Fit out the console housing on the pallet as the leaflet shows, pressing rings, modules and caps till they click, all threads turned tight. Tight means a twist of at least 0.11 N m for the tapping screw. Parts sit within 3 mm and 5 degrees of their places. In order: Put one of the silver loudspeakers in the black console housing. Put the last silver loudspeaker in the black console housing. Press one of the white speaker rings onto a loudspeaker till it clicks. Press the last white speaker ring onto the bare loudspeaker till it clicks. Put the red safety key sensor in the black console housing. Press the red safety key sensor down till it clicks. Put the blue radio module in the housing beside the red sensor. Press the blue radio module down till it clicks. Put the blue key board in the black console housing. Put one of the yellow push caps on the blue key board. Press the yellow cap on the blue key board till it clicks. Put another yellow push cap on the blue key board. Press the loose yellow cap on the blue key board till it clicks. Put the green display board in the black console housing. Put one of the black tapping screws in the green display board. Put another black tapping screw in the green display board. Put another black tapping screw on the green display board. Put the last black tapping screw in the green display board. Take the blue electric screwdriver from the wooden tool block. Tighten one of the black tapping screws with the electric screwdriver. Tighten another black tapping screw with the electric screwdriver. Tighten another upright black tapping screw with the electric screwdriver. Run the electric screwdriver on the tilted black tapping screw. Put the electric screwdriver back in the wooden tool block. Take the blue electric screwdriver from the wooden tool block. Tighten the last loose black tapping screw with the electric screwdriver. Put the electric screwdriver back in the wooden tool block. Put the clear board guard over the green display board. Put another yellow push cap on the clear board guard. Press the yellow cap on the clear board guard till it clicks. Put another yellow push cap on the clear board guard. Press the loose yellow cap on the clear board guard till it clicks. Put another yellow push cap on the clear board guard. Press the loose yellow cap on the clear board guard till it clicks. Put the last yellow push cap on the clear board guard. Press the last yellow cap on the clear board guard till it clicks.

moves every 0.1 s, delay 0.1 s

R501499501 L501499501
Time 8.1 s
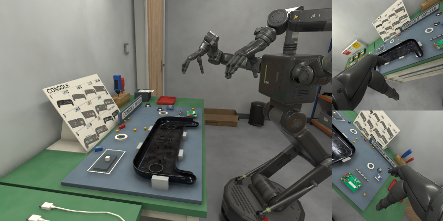C520 R545543556500600500400500492096t515488623i521606624m504606625r487607622l472604602e595524627 L579531446500600500600500508096t515512623i521394624m504394625r487393622l472396602e671485406

B504500501
B515501503
B530502507
B543503510
B550503511
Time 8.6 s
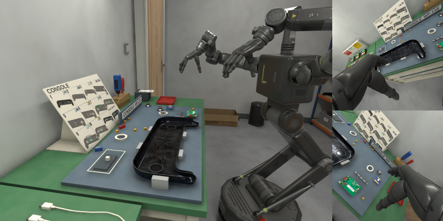C520 R538542554499600500400499491096t515488623i521606624m504606625r487607622l472604602e588524625 L574531444499600500600501509096t515512623i521394624m504394625r487393622l472396602e666485405

B552503511
B547503510
B537502509
B524501506
B510501502
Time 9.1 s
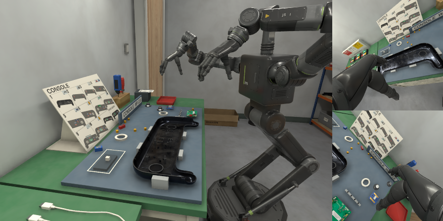C520 R509543544501600500401501487096t515488623i521606624m504606625r487607622l472604602e557524618 L549532435501600500599499513096t515512623i521394624m504394625r487393622l472396602e644486400

hold
hold
hold
R496502500
hold
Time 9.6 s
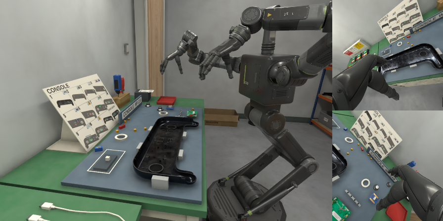C520 R511542544500600500401500487096t515488623i521606624m504606625r487607622l472604602e557524618 L551531436500600500599500513096t515512623i521394624m504394625r487393622l472396602e644485400

hold
hold
hold
hold
Rr500499500
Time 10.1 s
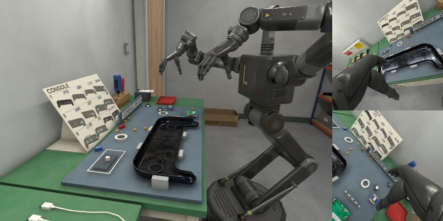C520 R510543544500600500401500487096t515488623i521606624m504606625r487607622l472604602e556524617 L550531436500600500599500513096t515512623i521394624m504394625r487393622l472396602e643485400

Ri501500500m501500500r500480501l501492504
Ri502500500m502500500r501448487l503463506
Ri502500500r502438457l507439486
Rr502460447l506448460
Rl504475456
